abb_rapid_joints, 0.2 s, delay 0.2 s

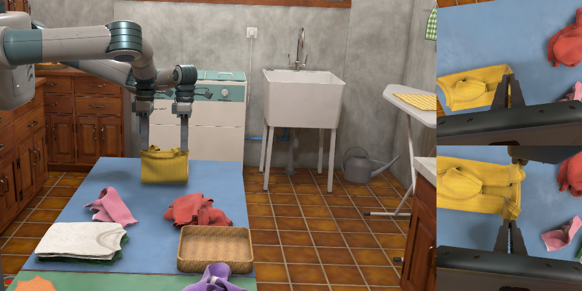R joints 98 2 -114 98 -85 70 -87, 518 64 932, 0 -8 -100, 1 -100 8, 5. L joints 64 18 -62 85 -115 101 58, 658 65 932, 0 -8 -100, 0 -100 8, 6. Torso joints 772. Base. Camera 766 -1650 1476, 1 95 -30, 100 0 3
T_ROB_R: MoveAbsJ [97.8,1.9,-114.5,97.8,-84.8,69.6,-87.3], vmax, fine, tool0;
T_ROB_R: g_MoveTo 5.4;
T_ROB_L: MoveAbsJ [64.0,18.1,-62.2,85.5,-115.1,101.5,58.2], vmax, fine, tool0;
T_ROB_L: g_MoveTo 6.4;
Set_torso [771.6];
Set_base [0.0,0.0,0.0];

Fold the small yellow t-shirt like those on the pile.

T_ROB_R: MoveAbsJ [99.4,-5.7,-112.0,90.3,-80.1,75.1,-88.1], vmax, fine, tool0;
T_ROB_R: g_MoveTo 7.2;
T_ROB_L: MoveAbsJ [66.1,25.6,-61.7,89.5,-108.3,99.5,56.4], vmax, fine, tool0;
T_ROB_L: g_MoveTo 7.0;
Set_base [-0.2,0.0,0.0];
